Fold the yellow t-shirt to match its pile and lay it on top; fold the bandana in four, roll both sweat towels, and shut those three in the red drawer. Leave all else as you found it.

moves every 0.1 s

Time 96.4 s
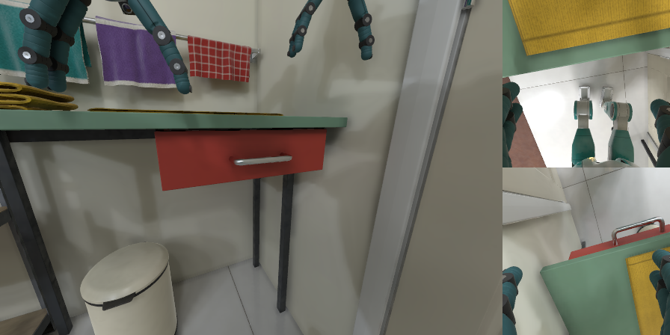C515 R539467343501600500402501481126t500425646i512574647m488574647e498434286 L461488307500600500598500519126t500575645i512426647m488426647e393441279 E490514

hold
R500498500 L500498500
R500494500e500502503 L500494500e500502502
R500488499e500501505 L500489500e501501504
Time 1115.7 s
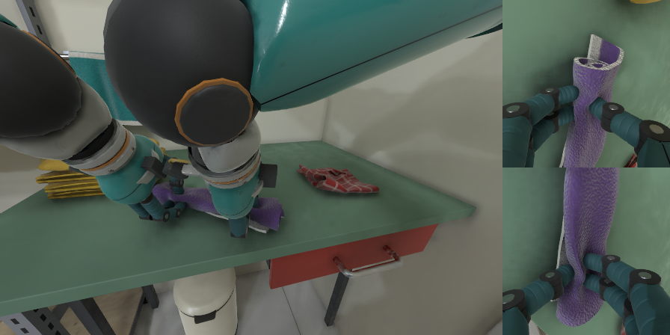C524 R500546312508579561510438578007t500480645i512505646m488503647e564474290 L465546318508579561510438578009t500511644i512485646m488484646e406450275 E500524

B498467533
B498470531
B498474527
B498479522
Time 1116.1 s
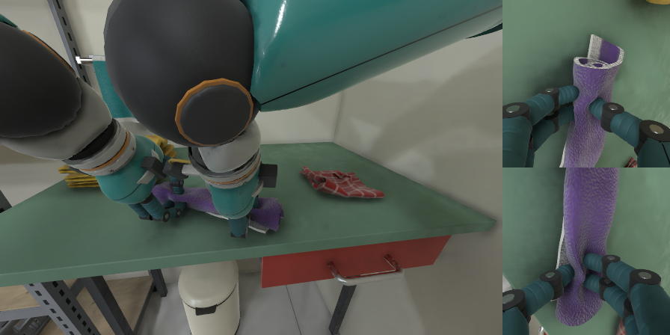C524 R500546312508579561510438578007t500480645i512505646m488503647e564474290 L465546318508579561510438578009t500511644i512485646m488484646e406450275 E500524

B499484516
B500489511
hold
hold
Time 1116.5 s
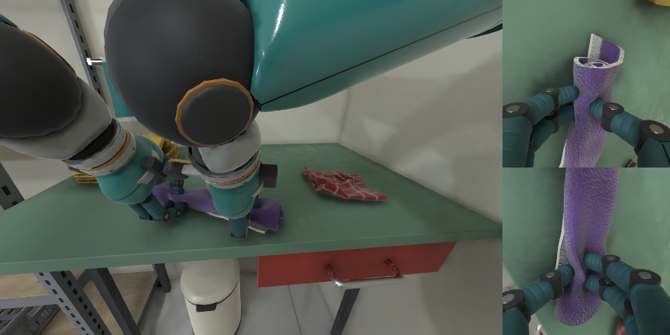C525 R500546312508579561510438578007t500480645i512505646m488503647e564474290 L465546318508579561511438578009t500511644i512485646m488484646e405450275 E500524

hold
hold
hold
hold
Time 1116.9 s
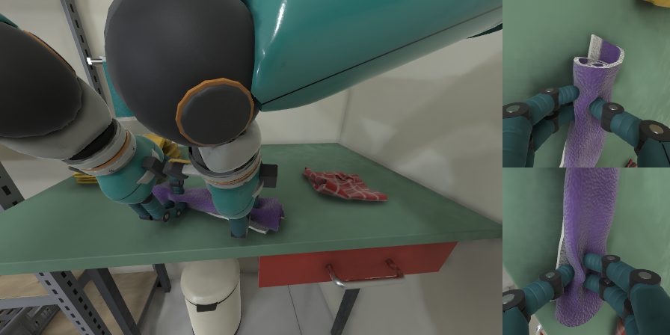C524 R500546312508579561510438578007t500480645i512505646m488503647e564474290 L465546318508579561510438578009t500511644i512485646m488484646e406450275 E500524

R500500500 B500503503
B501509507
B502515513
B503521518
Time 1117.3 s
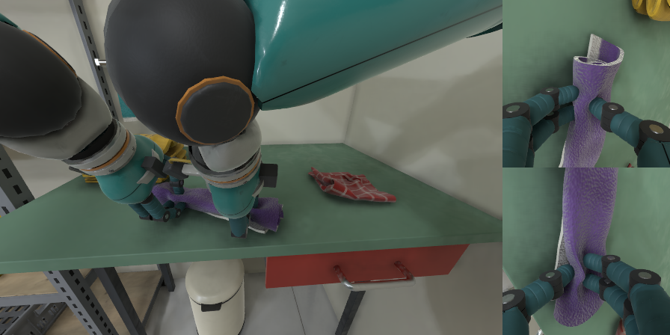C524 R500546312508579561510438578007t500480645i512505646m488503647e564474290 L465546318508579561511438578009t500511644i512485646m488484646e405450275 E500524

B503527523
B503531526
B503533528
B504534530
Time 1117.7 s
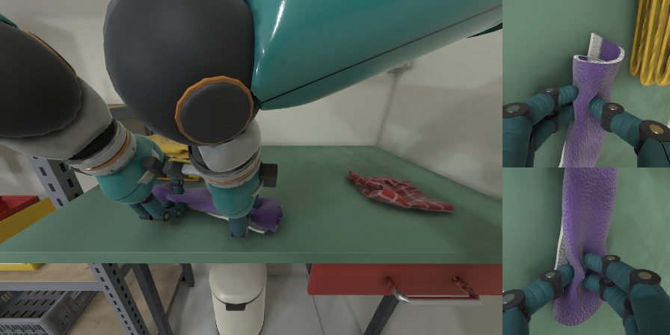C525 R500546312508579561510438578007t500480645i512505646m488503647e565474290 L465546318508579561510438578009t500511644i512485646m488484646e406450275 E500524

B504534530
B503533528
B503530526
B503526523
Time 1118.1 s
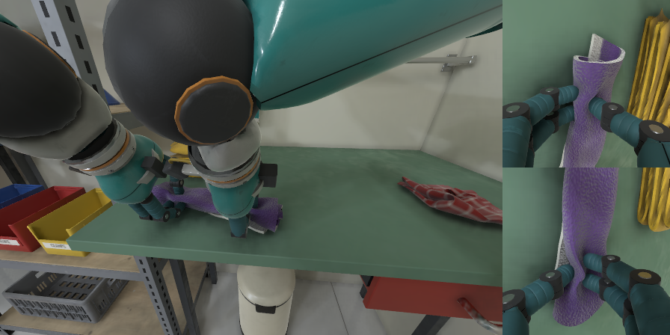C525 R500546312508579561510438578007t500480645i512505646m488503647e565474290 L465546318509579561510438578009t500510643i512485646m488484646e406450275 E500524

B503521519
B502515513
B501509508
hold
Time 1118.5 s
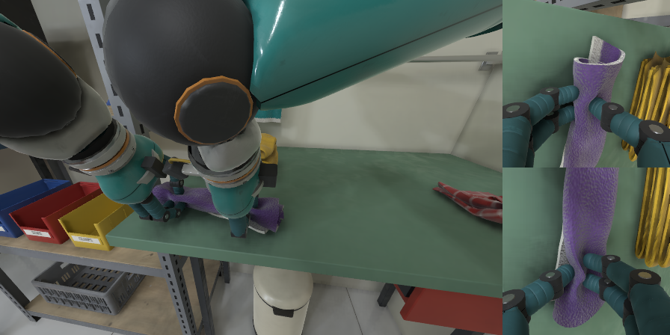C525 R500546312508579561510438578007t500480645i512505646m488503647e565474290 L465546318509579561510438578009t500510643i512485646m488484646e406450275 E500524

hold
L501500500
hold
hold
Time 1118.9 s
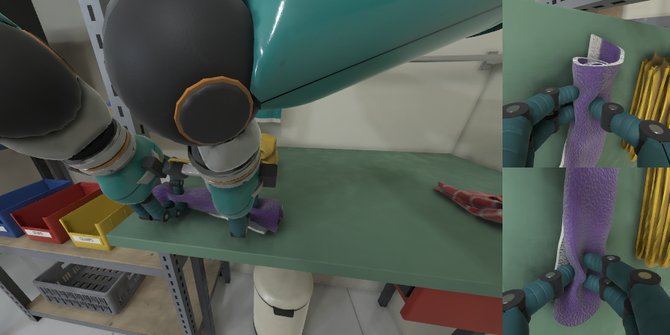C525 R500546312508579561510438578007t500480645i512505646m488503647e564474290 L465546318508579561510438578009t500510643i512485646m488484646e406450275 E500524

hold
hold
R499505494502500500500i500492497m500492496 L499503495502500500500t500494498
R498509489t500507498i500499499m500499498 L498505491t500499500i500502499m500504499
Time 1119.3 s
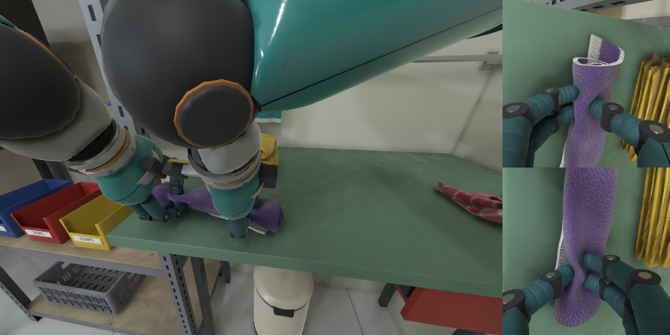C525 R500546311508578562511437577007t500480645i512505646m488503647e564475290 L465546317508578562511438577009t500510643i512485646m488484646e405451275 E500524

R499507491495500500500t500502500i500509500m500511500 L498503493495500501500t500506501i500498500m500499500
R500502495486500501500t500499500i500513499m500515499 L499500498486500502500t500510502i500495501m500496501
R500499498482500502500i500511499m500513499 L500497500482500503500t500509501i500495501m500496501
R500497500481500503500t500498500i500509499m500511499 L501495500482500503500t500507501m500496501
